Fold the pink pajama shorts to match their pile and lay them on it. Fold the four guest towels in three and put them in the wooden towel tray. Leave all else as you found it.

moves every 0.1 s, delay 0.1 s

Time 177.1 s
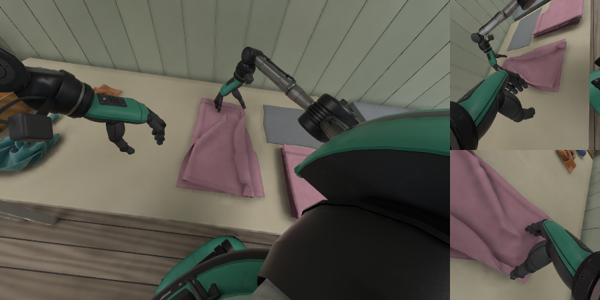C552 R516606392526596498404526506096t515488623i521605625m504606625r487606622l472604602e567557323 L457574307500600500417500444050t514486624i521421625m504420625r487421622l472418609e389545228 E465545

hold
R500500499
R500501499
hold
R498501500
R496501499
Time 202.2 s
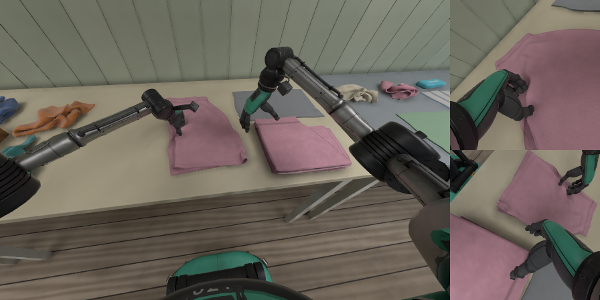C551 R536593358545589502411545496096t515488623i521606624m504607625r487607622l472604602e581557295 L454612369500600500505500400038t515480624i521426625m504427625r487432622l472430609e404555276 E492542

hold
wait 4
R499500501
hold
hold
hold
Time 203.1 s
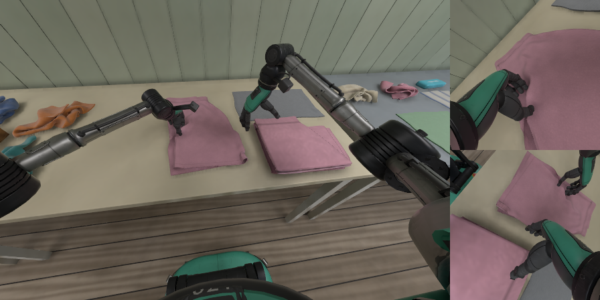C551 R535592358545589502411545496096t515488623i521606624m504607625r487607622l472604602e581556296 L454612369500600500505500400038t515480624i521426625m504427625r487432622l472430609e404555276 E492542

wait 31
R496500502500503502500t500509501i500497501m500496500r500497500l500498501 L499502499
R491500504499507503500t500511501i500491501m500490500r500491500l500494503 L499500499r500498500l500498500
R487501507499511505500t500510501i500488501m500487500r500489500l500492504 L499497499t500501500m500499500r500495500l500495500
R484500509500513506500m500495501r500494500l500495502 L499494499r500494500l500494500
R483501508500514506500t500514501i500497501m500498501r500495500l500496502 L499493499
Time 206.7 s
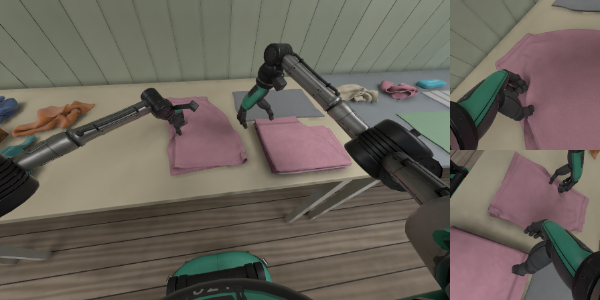C551 R531593360540591496409540506082t515498624i521595626m504596625r487597622l472597606e579557296 L454611368500600500505500400039t515480624i521426625m504427625r487428622l472427609e404555275 E492542

R483501508500514506500t500503500i500499500m500497500r500499500l500497501 L500493499m500499500
R484502507500514506500t500508501i500496500m500497500r500497500 L500494498
R484502507500514506500t501516500i500489500m500494500 L499495499500501500500i500499500
R484503507501514506500t500496500i500500499m500498500 L499496499500501499500
R483503507502514506500e499504499 L499497499500502498500
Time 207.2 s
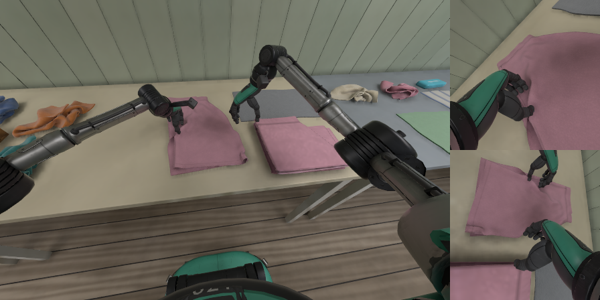C551 R522594363528595487410531530060t515514625i521586626m504591626r487593622l472593607e575558297 L454608368500600500504500400040t515481624i521426625m504425625r487425622l472424609e403554275 E492542

R484503506503514506500t500488499 L499498498500502498500
R485504506503515506500i500502500 L499499498500502498500
R484505506503515505500 L499498499500503498500
R484506506503514505500 L499499499500503498500
R484507506503514506500 L499499498500502498500
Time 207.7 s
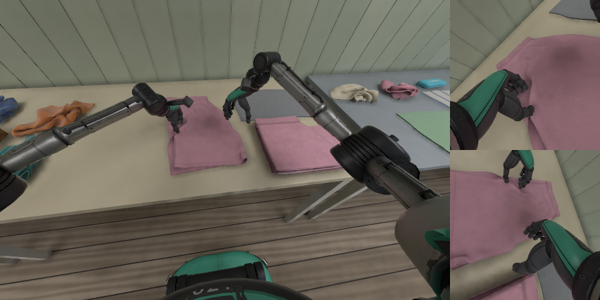C551 R513596367515598486418520554075t515502624i521592625m504592625r487593622l472594607e574561296 L453607367504600500500500400040t515481624i521425625m504425625r487425622l472424609e401554274 E492542

R484507505503514506500 L499499498500502498500
R484508505503514505500 L499499499500502498500
R485509505503514505500 L498499498500502498500
R485509505503514505500 L498499498500502498500
R485509505503514506500 L499499498500502498500t500503500i500497500m500497500r500496500l500496500
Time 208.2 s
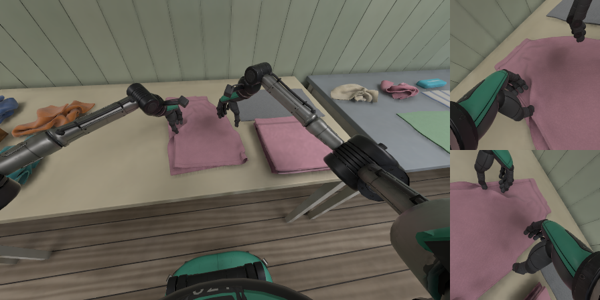C551 R504600370502599489434510574075t515502624i521592625m504592625r487593622l472594607e572566295 L453607366507600499496500400040t515481624i521425625m504425625r487425622l472424609e399554272 E492542

R484510505503514506500 L499500498500503498500t500509500i500491500m500491500r500491500l501491500
R486511504503514505500 Lt500514500i500486500m500486500r500486500l501489500
R488509503503511504500 L498500499500502499500t500514500i500486500m500486500r500486500l501489499
R492506502502508503500
R496503501 L499499499500501499500l500495498
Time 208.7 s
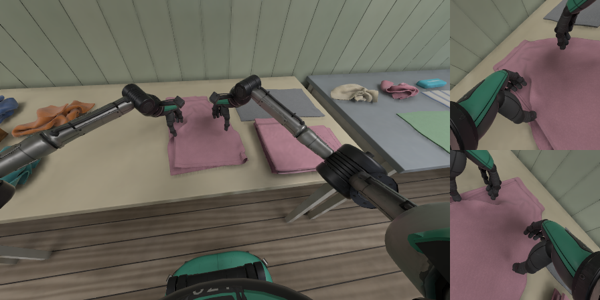C551 R497605373491599494452501588075t515502624i521592625m504592625r487593622l472594607e569571292 L452607365510600499492500400070t515495624i521410625m504410625r487410622l473410609e398554271 E492542

hold
Ll499497499
L501500500
hold
hold
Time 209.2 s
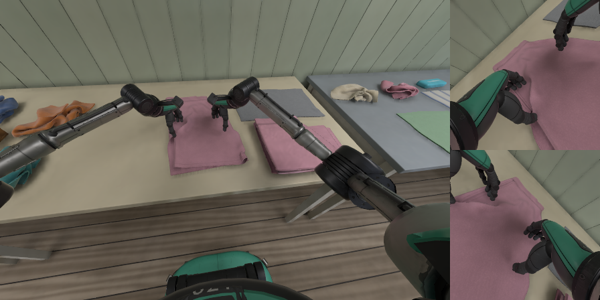C551 R496606373491599495454500589075t515502624i521592625m504592625r487593622l472594607e568571292 L452607365510599499492500400075t515498624i521408625m504408625r487408622l473407608e397554270 E492542

L500500500
R501499499
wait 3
R500503500 L501502500
R500509500500501500500 L503507500
R500513500 L505511500500499500500
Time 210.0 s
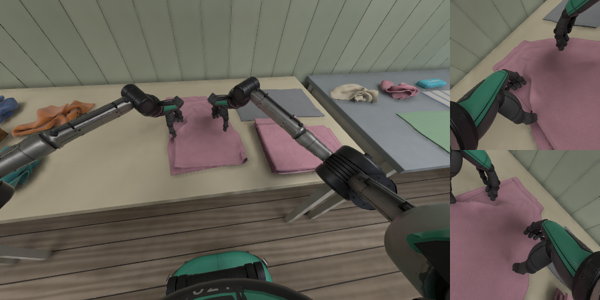C551 R496606373491599495454500589075t515502624i521592625m504592625r487593622l472594607e568572292 L453607365510599499492500400075t515498624i521408625m504408625r487408622l472406608e397554271 E492542

R500514500 L505512501
R499511500 L505510501
R499508500 L503507500
R500505499 L501505499
R500505499m501501500
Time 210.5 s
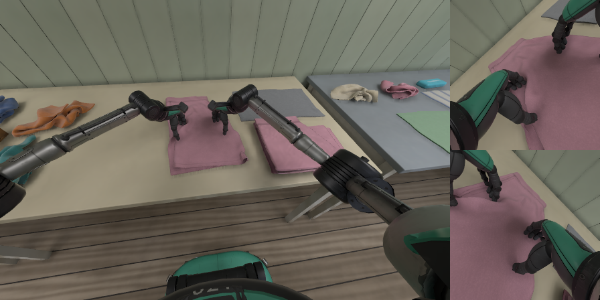C551 R496612373490599496455500589075t515502624i521592625m503591625r487593622l472594607e568573291 L455612366510599500492500400075t515498624i521408625m504408625r487408622l472406608e399557271 E492542

hold
Lt501500501
R499505499 L500505500r501500500
Rm500501501
Rt500505501i500497501m500499501r500495500l500495502 L501505499i500501500m500501501r500505500l500504501
R500505500t501514501i500493501m500496501r500493500l500494502 Lt501486500i500508500m500504500r500506500l500505502
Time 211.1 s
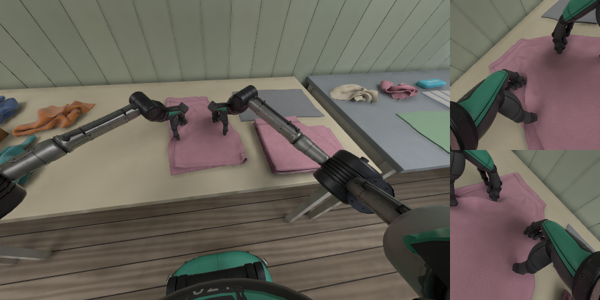C551 R496612373490599496455499589075t515502624i521592625m504592625r487593622l472594607e568574291 L455612366510599500493501400075t515498625i521408625m504408625r488407622l472406608e399557272 E492542

Rt501522499i500489500m500494500 Lt502471498i500515500m501508500
Rt502529497i500487499m500492500 L500505500t503458493i499521499m501512499r500503500
Rt502535492i499482498m500487499r500496500l500497500 Lt503463491i499519498m501514499r500506500l500506500
Rt501523494i500485498m500485499r500491500l500491500 Lt501479493i500517497m500517499r500511500l500511500
Rt500509497i500492498m500489499l500493500 L499504499t500495497i500510498m500512499r500509500l500508499
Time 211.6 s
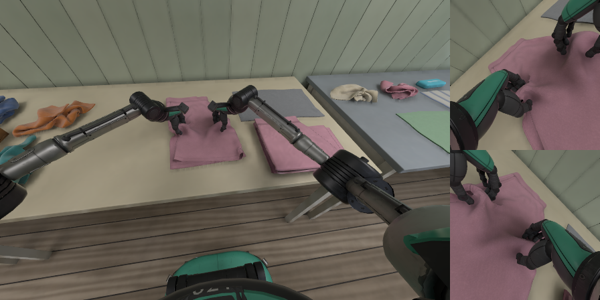C551 R496612373490599496454499589035t517530622i521576625m504585624r488585622l472587609e568574291 L455612366510599500492501400024t517462620i520427625m504418624r488415622l473413610e400557272 E492542

Rt499489503i500503500m500497500r500498500l500499500 Lt498512504i500498501m500502501r500503500l500501500
Rt498475505i500512501m500504501r500504500l501504500 Lt498527506i500486501m500492501r500496500l500495500
Rt498473505i500514502m500506502r500505500l501505500 Lt498530506i501484502m500490502r500495500l500494500
Rt499477502i500511501m500506502r500505500l500503500 Lt498527503i501485501m499490502r500495500
Rt499482501i500508501m500505502 L499504500t498520500i501490500m499492501l500498500
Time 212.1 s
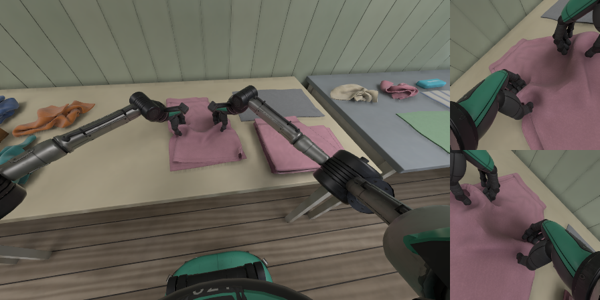C551 R496612373490599496454499589043t515521624i521578625m504580624r488581622l473584609e568574291 L455612366510599500492501400040t516478624i521423625m504422624r488418622l472417609e399557272 E492542

Rt500487500i500502500m500505501 Lt499514499i500493499m499493500
Lt499509499m500493501
Rt500503500i500496500m500500501r500497500l500497500 Lt500497500i500504500m500501501r500503500l500503500
Ri500496500m500499501 Lt500494501i500506501m500502501r500504500
L499505500i500506501
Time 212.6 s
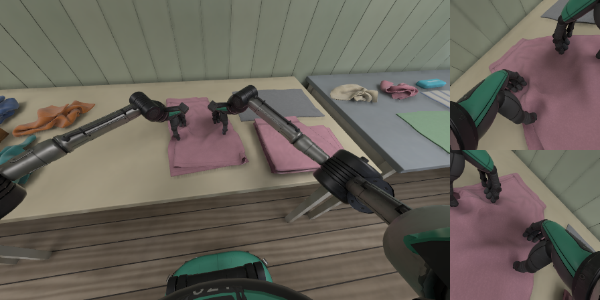C551 R496612373490599496455499589061t515506625i521584626m504581625r488584622l472585609e568574291 L455612366510599500492501400066t515496624i521413625m504417625r488416622l472415609e399557272 E492542

Rt500505500 Lt500494500i500504500
Rt500505500
hold
R500506500t500510500i500494500m500497500r500494500l500495500 Lt500493500i500503500m500502500r500503500l500502500
Rt501520498i500489499m500494499r500493500l500494500 Lt501479498i499511499m500506499r500506500l500506500
Rt501525496i500487498m500492499r500494500l500494500 Lt502468494i499517498m500510499r500506500
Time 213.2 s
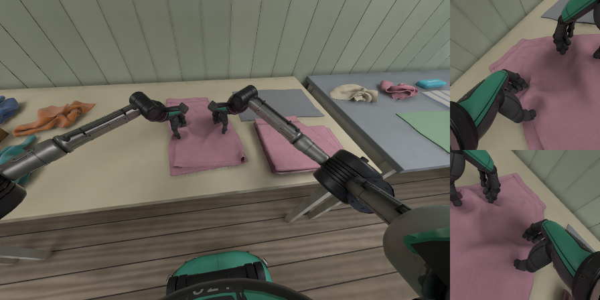C551 R496612373490599496454499589054t515511625i521579626m504580625r488580622l472581609e567574291 L455612366510599500492501400055t515490624i521420625m504419625r488419622l472418609e399557272 E492542

Rt501517497m500491499r500493500l500494500 Lt502475495m500509499r500507500l500506500
Rt500506499m500494500r500496500l500496500 Lt500490498m500508500r500509500l500508500
Rt499494501i500503501m500499501r500501500l500501500 L499505499t499502501m500507500r500510500l500509500
Rt499487502i500509501m500503501r500506500l500506500 Lt499505502i500502500m500505501r500509500l500508500
Rt499486502i500510501m500504501r500506500l500507500 Lt499506502r500507500
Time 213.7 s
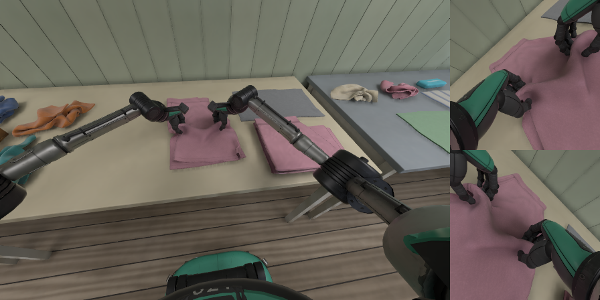C551 R496612373490599496454499589025t516530622i521567624m504574624r488572622l472573609e567574291 L455612366511599500492501400017t517465621i520435624m504430624r488430622l472430609e399557271 E492542

Rt499487502i500507501 L499506499t499506502i501500501l500503500
Rt499490501i500504501m499504501 Lr500504499l500502500
Rt499491501 Lt499504501l500502500
Ri500502500m499504501 Lm500502501r500504499
Rt500503500i500498500m500501501r500495500l501495500 Lt499504501i500499501m500501501r500502500l501500500
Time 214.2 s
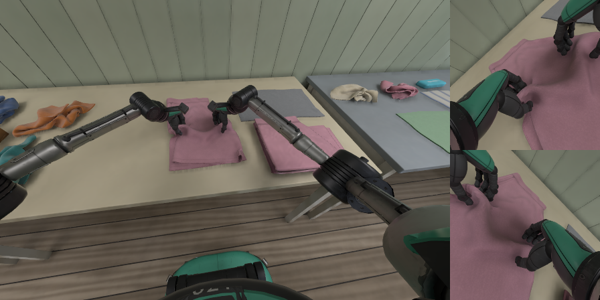C551 R496612373490599496454499589045t515516624i521578626m504576624r488577622l472580609e567574291 L455612366511599500492501400022t516471623i521435625m504432625r488436622l472436609e400557272 E492542

Rt501516498i500492499m500497500l501494500 Lt499506501i500496501m500498501r500496500l500494500
Rt502528493i500486497m500494499 L499506498t499508501i500492500m500495500r500490500l500490500
R500505500t503534489i500483496m500491498r500497500l500497500 Lt499508501i500491500m500494500r500490500l500490500
Rt501519494i500490498m500492499r500496500l500496500 Lt499508501i500492500m500494501r500490500l500492500
Rt500501501i500498500m500494500r500495500l500495500 L499505500t499507501i500494500m500495501r500493500
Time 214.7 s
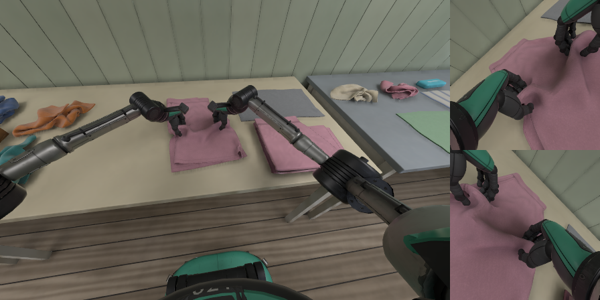C551 R496612373490599496454499589014t517540619i521565623m504573624r488572622l473574609e567574291 L455612366511599500492501400032t516476624i521429625m504429624r488429621l472427610e399557272 E492542

R501505499t499493504i500500501m500497501r500495500l500494500 Lt499507500m500495501r500494500
Rt499492504r500494500l500495500 Lt499506500
R501506500t499493503i500501501m500499501 Lt499506500
Rt499494502r500496500l500497500 Lr500499500
Rt499495501i500502501r500498499l500499500 Lt500498500i500504500m500502501r500504500l500503500
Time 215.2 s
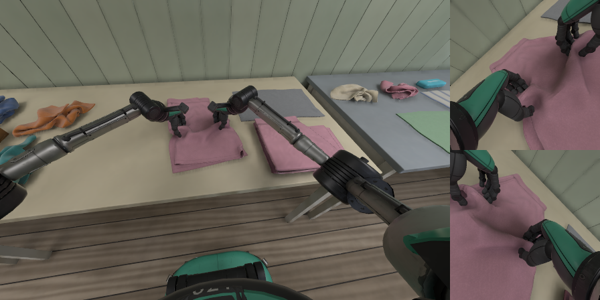C551 R496612374490599496454499589015t516536622i521564624m504568624r488566622l473566609e568574291 L455612366511599500492501400042t515482624i521424625m504425624r488422621l472423610e400557272 E492542

R501506499t499492501i500504501m500502501r500502500l500503500 Lt500496501m500503501
Rt499489502i500506501m500504502r500506500l500508500 Lt500499501i500501501m500499501r500505500
Rt499489502i500506501r500507500l500508500 Lt501485497i499506499m500503499r500505500l500503500
Rt499490501i500505500m500504501r500506500 Lt502471492i499514497m500508498r500505500l500504500
Rt499491501i500504500m500504501 Lt503467489i499517496m500510498r500504500
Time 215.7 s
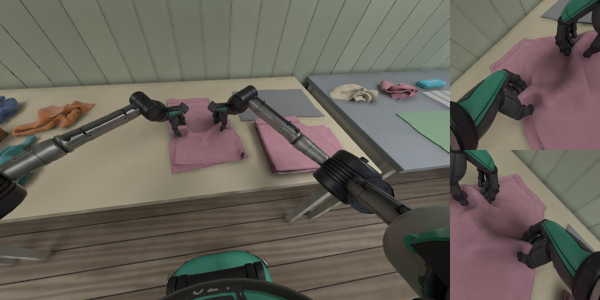C551 R496612373490599496454499589027t515527624i521569625m504569624r488571622l473573609e567574291 L455612366510599500492501400031t516474623i521429625m504428624r488429621l472427610e400557272 E492542

Rt499492501i500504500m500505501r500501500 Lt501481494i500511497r500505500l500504500
Rt499492501 Lt500497500i500505499m500505500r500505500l500505500
R501506499t500499500i500501500m500502501r500496500l500496500 L499505499t499502502i500503500m500502501
Rt501512498i500494499m500498500r500494500l500495500 Lt499509503i500500501m500499501r500500501l501500500
R500505500t502526493i500487497m500494499 Lt498516504i500496501m500497501r500497500l500496500
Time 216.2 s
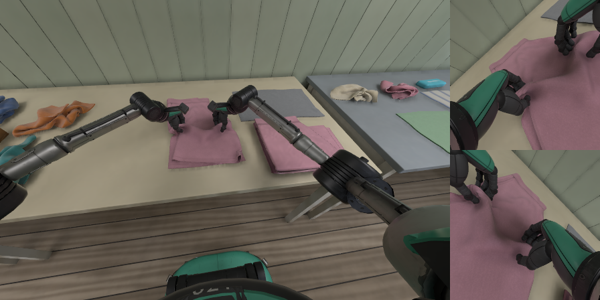C551 R496612373490599496454499589033t515523624i521572625m504571624r488571622l472572609e567574291 L455612366511599500492501400006t517457620i520437624m504436624r488435621l472433610e400557272 E492542

R500505500t504537486i500481495m500491498 L499506499t498517504i501494501m500496501r500496500
R500505500t503526489m500491498r500497500l500498500 Lt498515504m500496502
Rt500510496i500492498m500494499r500496500l500496500 Lt498512503i501496501m499496502r500497500
R501505500t500506498i499492499m500495500r500496500l500496500 Lt499501501i500499500m500498501r500504500l500504500
R501506500t499503499i499493499m500496500r500496500l500496500 Lt501488497i499506499m500502500l500505500
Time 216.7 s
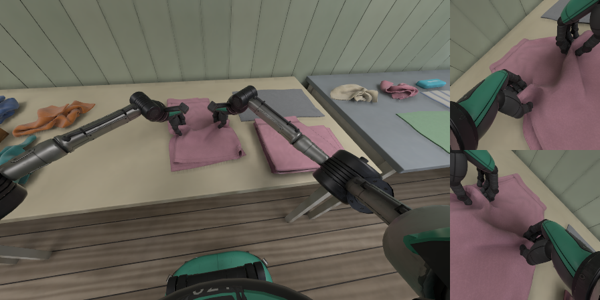C551 R496612373490599496454499589004t517544619i521563624m504565623r488565622l472567609e567574291 L455612366511599500492501400025t515473624i521431625m504433624r488431621l472429610e400557272 E492542

Rt499500500i500495499m500497500r500496500l500497500 L498506499t502478493i499512497m500504499r500505500
Rt499498502i500497500r500496499l500497500 Lt502477492i499512497m500505499
Rt499503500i500495499m500497500 L499505500t503475489i500515495m500507498r500503500l501502500
Rt500507498i500494499m500497500 Lt502480490i500515495m500508498r500503500l501503500
Rt501518492i499488496m500494498r500497500l500499500 Lt502480490i500516495m500508498r500503500
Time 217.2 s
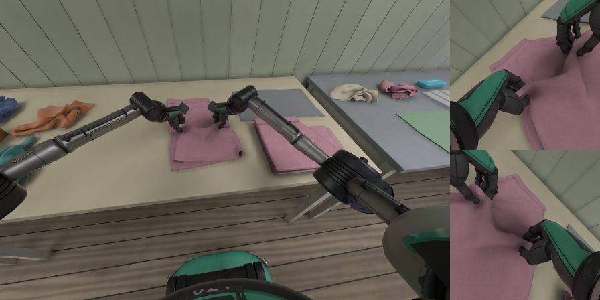C551 R496612373490599496454499589006t517541621i521561624m504563624r487562622l472562609e567574291 L455612366511599500492501400002t517454619i521438624m504437623r488437621l472435610e400557272 E492542

Rt502524487i499484494m500491497r500497500l500499500 L499505499t502480489i499517494m500508498r500503500l500503500
Rt502525486i499483493l500499500 Lt503479488i499518493m500509497r500503500l500503500
Rt503525486m501491497r500497500l500499500 Lt503478488i499519493r500503500
Rt503526486i500482493l500498500 Lr500503500
L498506499m501509497l500501500
R501506499m500490497r500497499 Lt503477487i499520493r500503500l500502500
Rt502526486i498481493
R501506499r500496499l500499500 L499506498t502476487m500509497r500503500
Rt502527485m500490496 Li498520492m500510497l500501500
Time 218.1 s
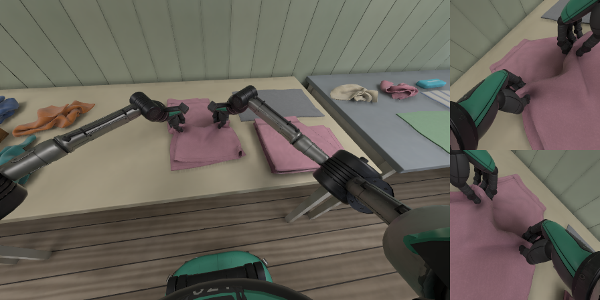C551 R496612373490599496454499589002t518543621i522561625m504560624r487559622l472559609e567574291 L455612366511599500492501400000t518454620i522439625m504440624r488442622l473441610e400557272 E492542

Ri498480492m500490496 Lt502475486
Rl501499500 Li498521492r500503499l500501500
Lm500510496
Lt502474486l500501500
Lt502474485i497521491m501510496r500503500
Rm501490496 Lm501511496l500501500
R502503500 L499503499t502474485i498522491
R502497500500500500500 L499497499499500500500i499522491
